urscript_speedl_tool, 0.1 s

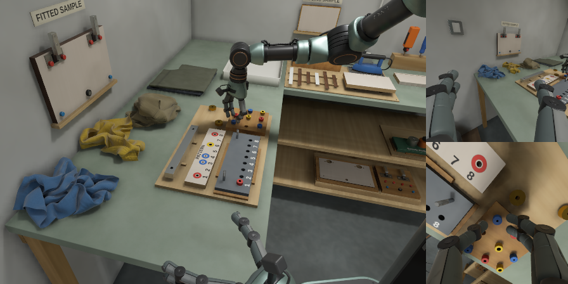R 97 571 926, -1 100 0, -52 -1 86, 31, tips 0 -24 145, 12 24 146, -12 24 146. L 5 406 269, -72 7 70, 70 5 71, 126, tips 0 75 145, 12 -74 147, -12 -74 147. Base. Camera 635, 2 60 80, 100 -3 0

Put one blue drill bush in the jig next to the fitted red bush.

speedl(in_tool([0.002, -0.008, -0.003, 0.00, 0.00, 0.00]), a=5) # right
rq_move(192) # right
set_thumb([0.000, 0.000, 0.000]) # right
set_index([0.000, 0.000, 0.000]) # right
set_middle([0.000, 0.000, 0.000]) # right
speedl(in_tool([0.000, 0.000, 0.000, 0.00, 0.00, 0.00]), a=5) # left
rq_move(0) # left
set_thumb([0.000, 0.000, 0.000]) # left
set_index([0.000, 0.000, 0.000]) # left
set_middle([0.000, 0.000, 0.000]) # left
set_base([0.000, 0.000, 0.00])
